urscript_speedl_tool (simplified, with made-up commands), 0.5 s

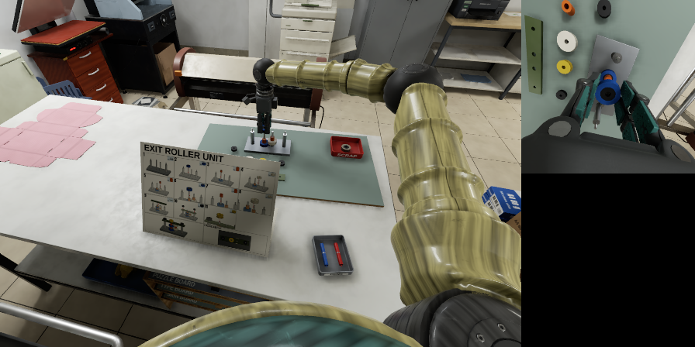R 15 608 865, 0 100 0, 14 0 99, 36. Base. Head -24 46. Camera 727, 0 72 70, 100 0 0

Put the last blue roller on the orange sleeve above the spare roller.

speedl(in_tool([0.001, 0.001, 0.077, 0.00, 0.00, 0.00]), a=5)
rq_move(255)
set_base([0.000, 0.000, 0.000])
set_head([0.00, 0.00])
